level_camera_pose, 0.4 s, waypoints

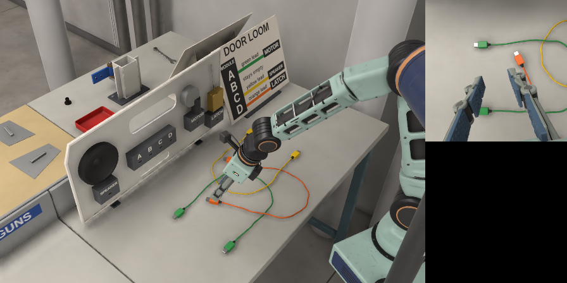R 24 955 895, -38 90 22, 46 -2 89, 44. Base. Camera 1113, 0 65 76, 100 0 0
R506739474462590522546498589044 B500500500

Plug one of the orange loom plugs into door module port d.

R503764493445582516528500596044
